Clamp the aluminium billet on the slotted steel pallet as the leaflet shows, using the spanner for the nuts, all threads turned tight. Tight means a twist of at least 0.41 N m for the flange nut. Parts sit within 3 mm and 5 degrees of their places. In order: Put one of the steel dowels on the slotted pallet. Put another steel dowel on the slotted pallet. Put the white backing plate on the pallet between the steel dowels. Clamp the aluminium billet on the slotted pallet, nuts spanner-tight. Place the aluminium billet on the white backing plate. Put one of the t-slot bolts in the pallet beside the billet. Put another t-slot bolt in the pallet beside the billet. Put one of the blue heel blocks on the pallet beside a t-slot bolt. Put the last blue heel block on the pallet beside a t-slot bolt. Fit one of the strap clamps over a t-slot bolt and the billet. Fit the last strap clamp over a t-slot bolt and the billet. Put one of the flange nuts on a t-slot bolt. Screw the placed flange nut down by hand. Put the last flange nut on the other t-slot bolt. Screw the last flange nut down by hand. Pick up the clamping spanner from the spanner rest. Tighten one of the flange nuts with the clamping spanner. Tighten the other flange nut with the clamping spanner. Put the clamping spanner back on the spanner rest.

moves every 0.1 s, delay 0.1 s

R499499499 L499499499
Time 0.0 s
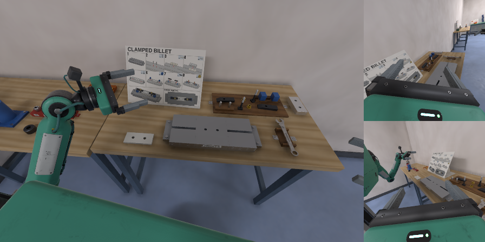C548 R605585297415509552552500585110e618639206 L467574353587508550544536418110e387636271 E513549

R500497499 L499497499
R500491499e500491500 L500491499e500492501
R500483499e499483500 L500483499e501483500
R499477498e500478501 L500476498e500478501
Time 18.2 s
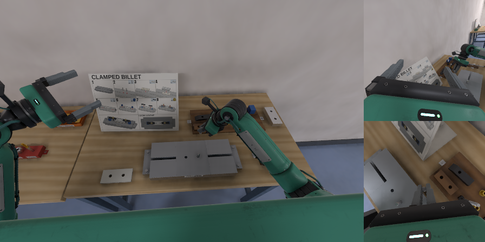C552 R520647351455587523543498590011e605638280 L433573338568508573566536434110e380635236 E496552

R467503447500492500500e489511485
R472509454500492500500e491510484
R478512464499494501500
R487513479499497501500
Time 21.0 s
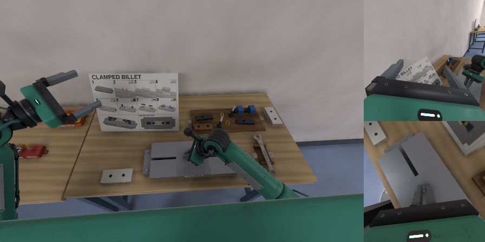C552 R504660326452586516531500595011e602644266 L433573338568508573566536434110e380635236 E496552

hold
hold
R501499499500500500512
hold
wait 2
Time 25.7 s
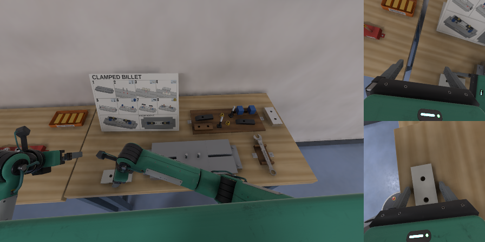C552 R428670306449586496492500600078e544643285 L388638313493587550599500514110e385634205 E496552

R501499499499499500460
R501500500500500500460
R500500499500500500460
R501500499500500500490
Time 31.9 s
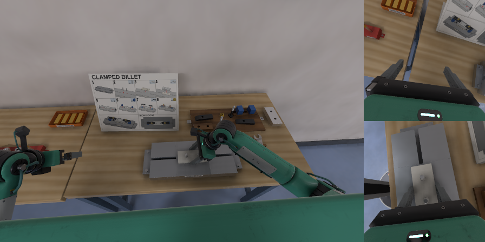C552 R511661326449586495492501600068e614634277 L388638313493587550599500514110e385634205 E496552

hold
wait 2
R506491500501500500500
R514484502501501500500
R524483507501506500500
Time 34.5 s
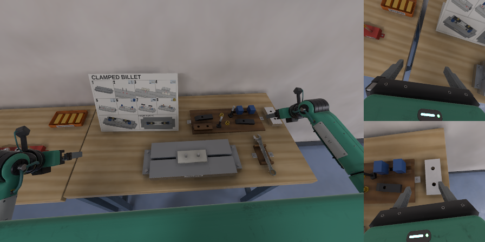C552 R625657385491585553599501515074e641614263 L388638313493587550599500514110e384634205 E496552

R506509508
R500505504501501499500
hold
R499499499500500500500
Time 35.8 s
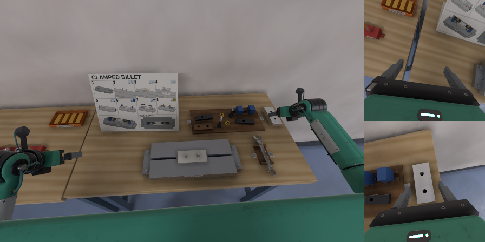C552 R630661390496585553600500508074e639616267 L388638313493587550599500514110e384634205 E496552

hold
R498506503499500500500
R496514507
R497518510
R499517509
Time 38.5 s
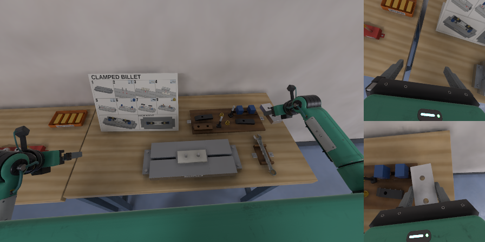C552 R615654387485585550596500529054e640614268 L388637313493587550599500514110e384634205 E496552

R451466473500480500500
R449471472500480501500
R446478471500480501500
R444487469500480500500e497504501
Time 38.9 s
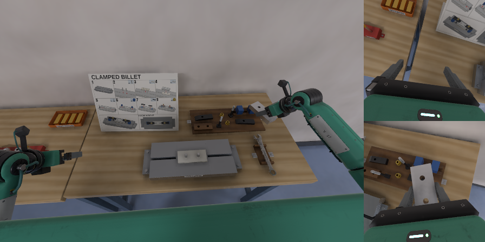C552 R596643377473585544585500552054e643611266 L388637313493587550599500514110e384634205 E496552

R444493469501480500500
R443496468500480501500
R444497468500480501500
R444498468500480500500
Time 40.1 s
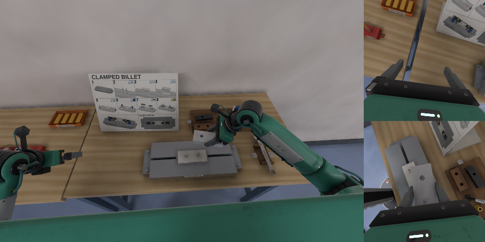C552 R521641333448586504508500600054e621627282 L388638313493587549599500514110e384634205 E496552

R472521482500488501500
R486519489500493501500e488510496
R496513495500497500500 L501499499
R500506498
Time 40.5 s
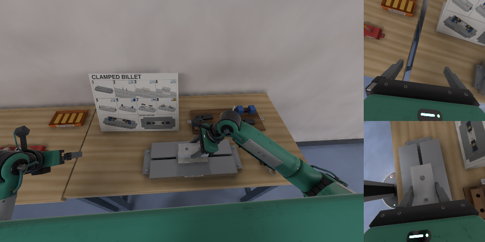C552 R511649326448585496493500600054e616631282 L388638313493587549599500514110e385634205 E496552

hold
hold
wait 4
R502498500
hold
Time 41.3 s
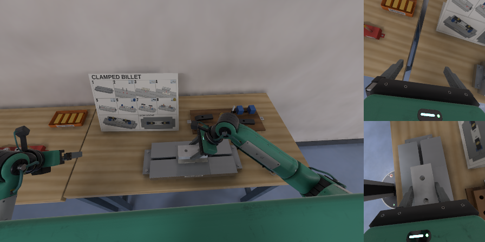C552 R511651326448585496492500600054e615631281 L388638313493587550599500514110e385634205 E496552

hold
hold
R501500499
R502502499
R502503498500501501500
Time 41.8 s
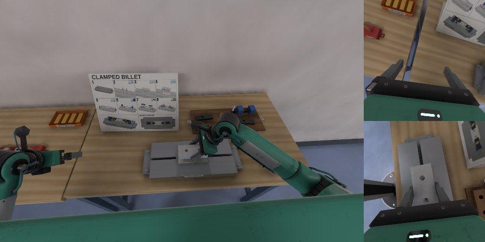C552 R511651326448585496492500600054e615631281 L388638313493587550599500514110e385634205 E496552

R502503498
R501504499
R501504499
R501504499
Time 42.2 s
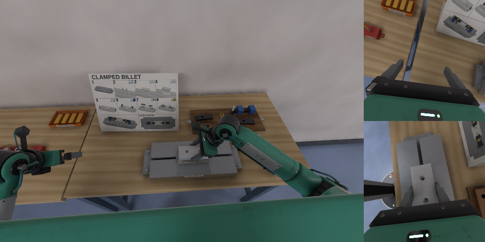C552 R511654326447585496493500600054e616632280 L388638313493587550599500514110e384634205 E496552

R501504499
R501504499
R501504499
R501504499
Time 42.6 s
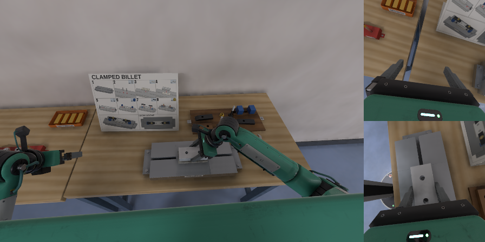C552 R511656326447585496493500600054e616632278 L388638313493587550599500514110e385634205 E496552

R501503499
R501503499
R502502499
R502500499
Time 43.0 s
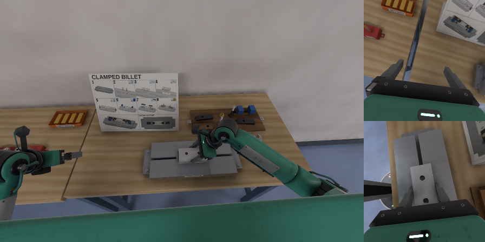C552 R511658326447585496493500600054e616632278 L388638313493587550599500514110e385634205 E496552

hold
hold
R501498499
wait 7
R501499499500500500511
hold
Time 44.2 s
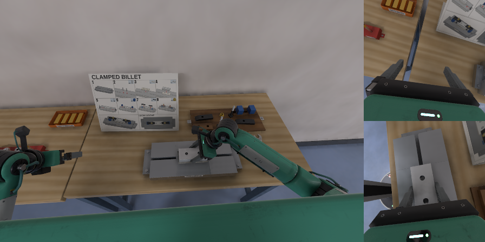C552 R511658326447585496493500600054e616632278 L388638313493587550599500514110e385634205 E496552

hold
hold
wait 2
R506491499
R512482500
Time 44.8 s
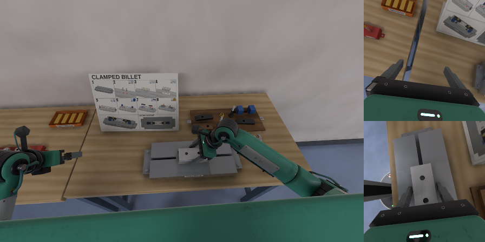C552 R511658326447585496493500600065e617632278 L388638313493587550599500514110e385634205 E496552

R516478502501501500500
R517476505501505500500
R519478514500515500500
R521481524500525500461
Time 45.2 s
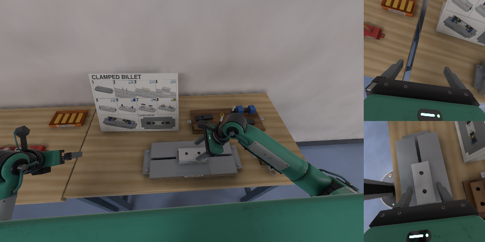C552 R517649328447585499497499600065e621628279 L388638313493587550599500514110e384634205 E496552

R523484529500531500500
R525485531500534500500e499504493
R526488532500535500500
R526491532500535500500
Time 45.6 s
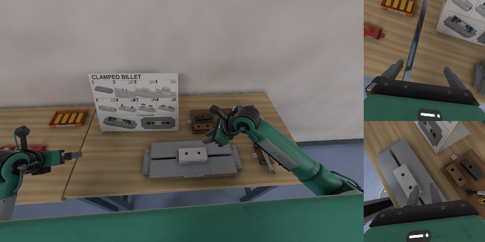C552 R527642340452585521540500592026e624628276 L388638313493587550599500514110e384634205 E496552

R527494533500535500500
R528496533500534499500
R529499532500534499500
R528502531501534499500e480512505
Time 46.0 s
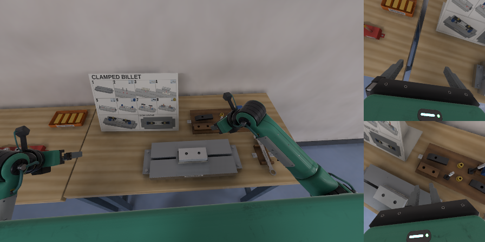C552 R539639355469585542581500559026e620630276 L388638313493587550599500514110e384634205 E496552

R525505528501531499500
R521508524500526499500e488503510
R513509516500516499500e498496510
R505509509500507500500e503495506
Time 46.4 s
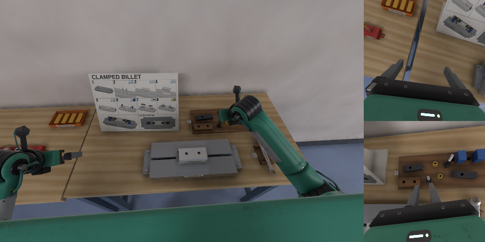C552 R551642369493586551599500513026e614633280 L388638313493587550599500514110e385634205 E496552

R502506504
hold
hold
hold
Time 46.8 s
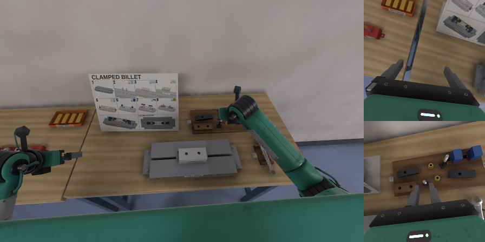C552 R551644371495586552600500510026e614632280 L388638313493587550599500514110e385634205 E496552

hold
R500508503500501499500
R500516508
R500519511
R500518510
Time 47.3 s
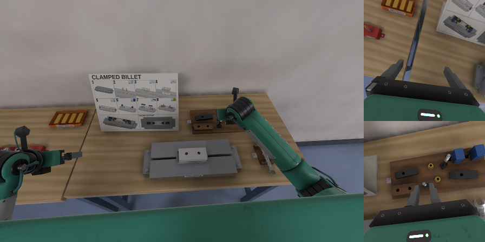C552 R551649374496586551600499509026e613633281 L388638313493587550599500514110e385634205 E496552

R500514507
R500508505
R500503502
hold
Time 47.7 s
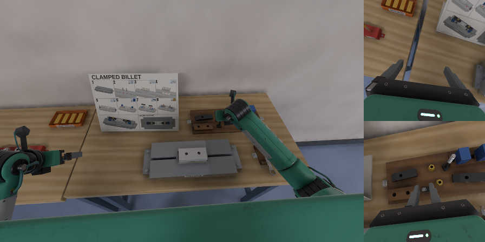C552 R551655377496586551600499509026e611634281 L388638313493587550599500514110e385634205 E496552

hold
R501499499500500500474
hold
hold
hold
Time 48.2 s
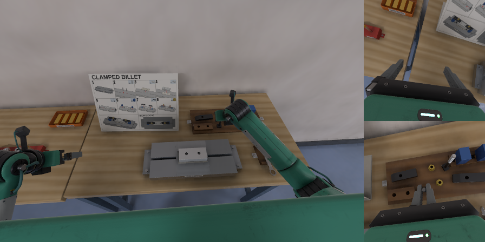C552 R551655377496586551600499509009e611634281 L388638313493587550599500514110e385634205 E496552

hold
hold
R499489498
R496478497
R485472491e499494515
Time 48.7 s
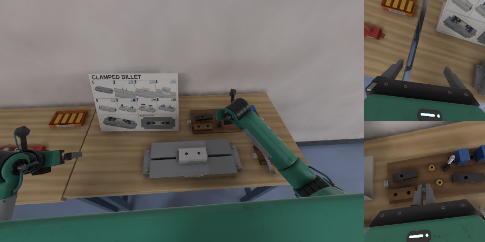C552 R550650377496586552600499509008e611633282 L388638313493587550599500514110e384634205 E496552

R472470484e504485524
R463467479500499501500e508474534
R459465476499498501500e505467541
R456467473e498465544
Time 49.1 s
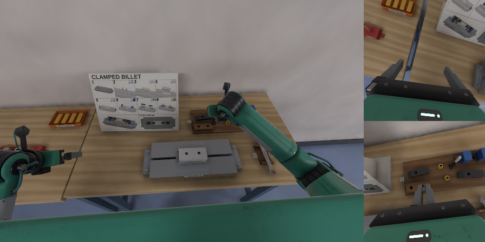C552 R538638369495585552600500510008e613627291 L388638313493587550599500514110e384634205 E496552

R453472473499498500500e489465546
R450481471e482467545
R448490470499498501500e474468543
R446496469e467468541
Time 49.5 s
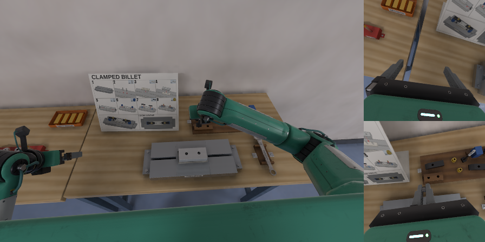C552 R517628357495586551599499512008e609612311 L388638313493587549599500514110e385634205 E496552

R446498469499498500500e460466540
R447499469e454462539
R447499468499498501500e449461535
R447499468e444459530
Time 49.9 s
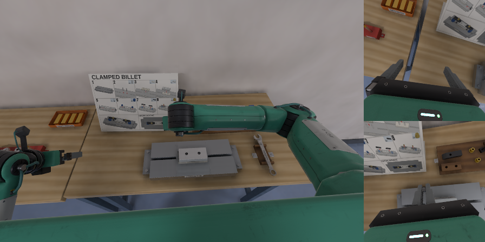C552 R494628344493586551599499514008e591597328 L388638313493587549599500514110e385634205 E496552

R448500469499498500500e440465522
R449505470500498500500e438475513
R452512471500498500500e442490504
R462523477e456507496
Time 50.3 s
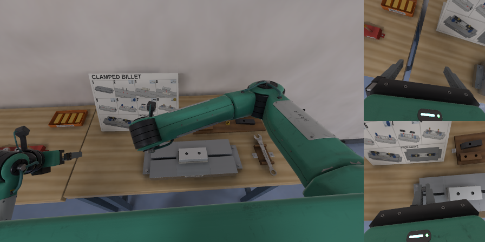C552 R471630330492586551599499517008e565582338 L388638313493587549599500514110e385634205 E496552

R473534484e471520491
R485536490500499501500e484521491
R495531495e494515494
R500522498e500511496
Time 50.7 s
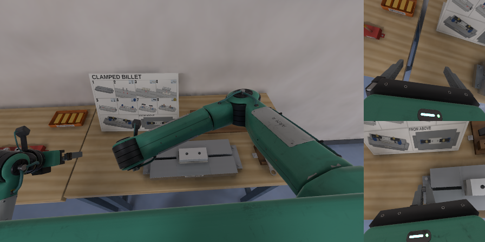C552 R460644324492586550598499518008e550588335 L388638313493587550599500514110e385634205 E496552

R501514499
R501507499
hold
hold
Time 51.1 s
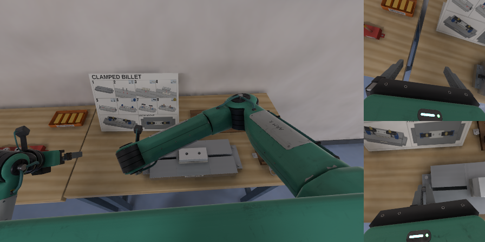C552 R460650324491586550598499518008e550592333 L388638313493587550599500514110e385634205 E496552

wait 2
R502500499
R502502498
R503504498
R502504498
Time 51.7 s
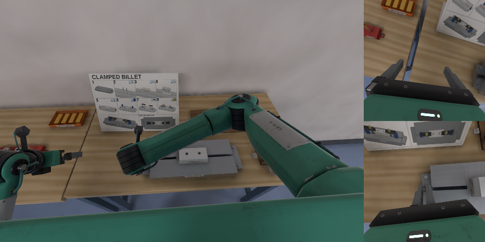C552 R460651324491586550598499518008e550592333 L388638313493587550599500514110e385634205 E496552

R502504499500501501500
R501504499
R501504499500500500500
R501499499
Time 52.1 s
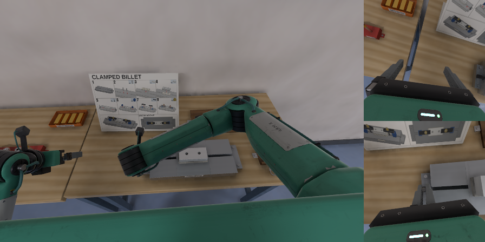C552 R460653324491586551598500518008e551593333 L388638313493587550599500514110e385634205 E496552

hold
hold
hold
hold
hold
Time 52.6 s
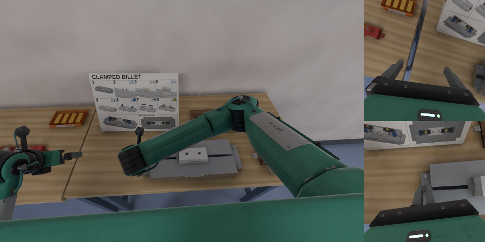C552 R461653324491586550598500518008e551593333 L388638313493587550599500514110e385634205 E496552

R502499499
R504500500
R506500500
R507500500
R507500499
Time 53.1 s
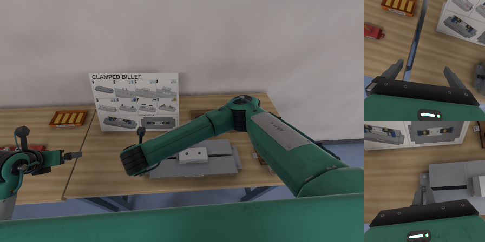C552 R462653324491586550598500518008e553593333 L388638313493587550599500514110e385634205 E496552

R507500499
R506500500
R505500500
hold
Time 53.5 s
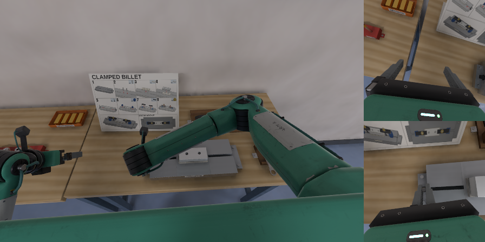C552 R464653324491586550598500518008e554593333 L388638313493587550599500514110e385634205 E496552

hold
hold
R509500499
R517500500501500500500
R522499500
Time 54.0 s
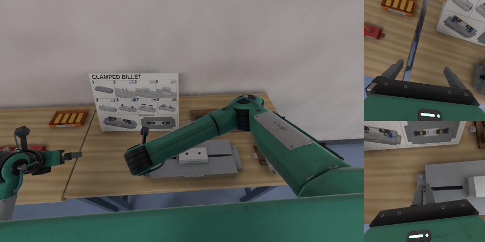C552 R466653324491586550598500518008e556593334 L388638313493587550599500514110e385634205 E496552

R524499501
R527499501
R529499501
R530499501e528493501
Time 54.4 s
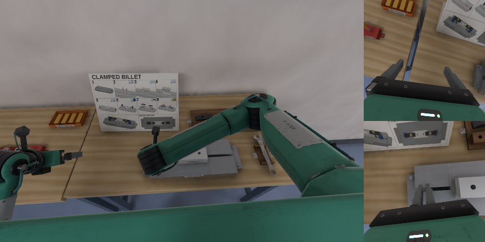C552 R476653325491586551598500518008e566592334 L388638313493587550599500514110e385634205 E496552

R529499501e526491501
R523499500e521494500
R516499500e515497499
R511499500e511499499
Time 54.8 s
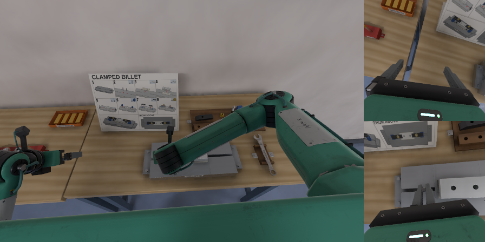C552 R487653326491586551598500518008e577590334 L388638313493587550599500514110e385634205 E496552

R508499500
R505499500
hold
hold
